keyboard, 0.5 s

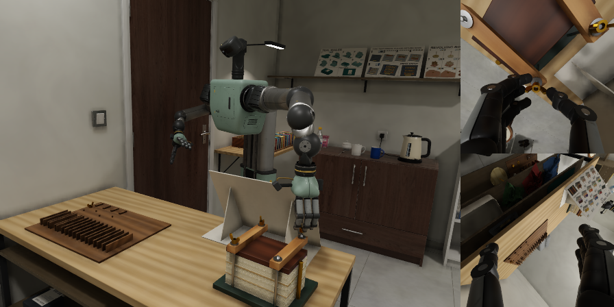R -275 391 1789, 14 56 -82, 62 -69 -37, 126, tips 0 -76 145, 23 74 147, 0 74 147, -23 74 147. L 227 391 899, 2 100 -3, -9 3 100, 34, tips 0 24 145, 23 -17 145, 0 -27 147, -23 -16 145. Base. Camera 592, 1 21 98, 100 -4 0

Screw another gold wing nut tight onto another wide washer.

L> f9 e9 x15
